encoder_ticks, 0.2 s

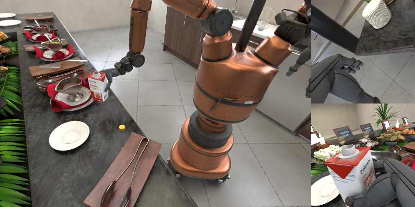R joints 71 41 -2 113 -21 -59 65, 293 -654 135, 83 -15 -54, -15 -99 4, 50, tips 13 8 104, 18 71 105, 3 71 106, -11 71 102. L joints -36 27 -1 109 117 -39 -103, 471 -32 358, 0 0 -100, -100 0 0, 81, tips 13 10 103, 18 -89 104, 3 -89 105, -11 -90 102. Torso joints 278. Camera 860 -376 564, -76 -3 -65, -10 99 6
2860,2519,2024,3336,1805,1380,2784,50,13,8,104,18,71,105,3,71,106,-11,71,102,1639,2350,2036,3289,3379,1601,882,81,13,10,103,18,-89,104,3,-89,105,-11,-90,102,278

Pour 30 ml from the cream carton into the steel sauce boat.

2853,2605,2050,3332,1846,1292,2783,36,14,21,103,18,65,105,3,67,105,-11,70,102,1639,2350,2036,3290,3379,1601,882,81,13,10,103,18,-89,104,3,-89,105,-11,-90,102,278
